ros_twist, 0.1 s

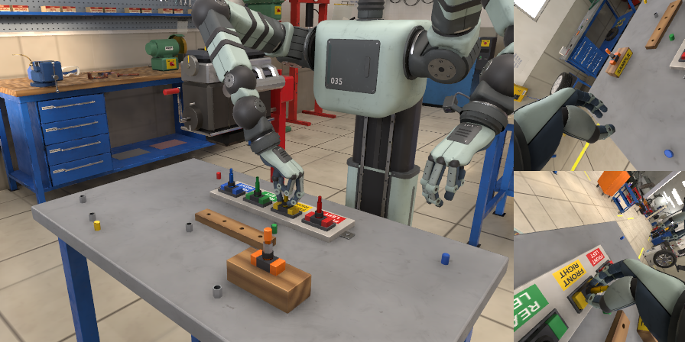R 410 25 47, 1 -7 -100, -17 98 -7, 13, tips 11 26 104, 20 51 105, 5 51 105, -8 35 49. L 433 349 152, -1 0 -100, -97 26 1, 22, tips 12 -22 105, 20 -56 105, 5 -56 105, -9 -34 55. Base. Camera 1074 538 411, -70 -63 -34, -67 74 0

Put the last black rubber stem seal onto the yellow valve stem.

right_twist: {linear: {x: 0.000, y: 0.000, z: 0.000}, angular: {x: 0.00, y: 0.00, z: 0.00}}
right_gripper: {position: 0.014}
right_thumb: {thumb_x: 0.003, thumb_y: -0.009, thumb_z: -0.001}
right_index: {index_x: 0.000, index_y: 0.000, index_z: 0.000}
right_middle: {middle_x: 0.000, middle_y: 0.000, middle_z: 0.000}
right_ring: {ring_x: 0.000, ring_y: 0.000, ring_z: 0.000}
left_twist: {linear: {x: 0.000, y: 0.000, z: 0.000}, angular: {x: 0.00, y: 0.00, z: 0.00}}
left_gripper: {position: 0.021}
left_thumb: {thumb_x: 0.000, thumb_y: 0.000, thumb_z: 0.000}
left_index: {index_x: 0.000, index_y: 0.000, index_z: 0.000}
left_middle: {middle_x: 0.000, middle_y: 0.000, middle_z: 0.000}
left_ring: {ring_x: 0.000, ring_y: 0.000, ring_z: 0.000}
cmd_vel: {linear: {x: 0.000, y: 0.000}, angular: {z: 0.00}}
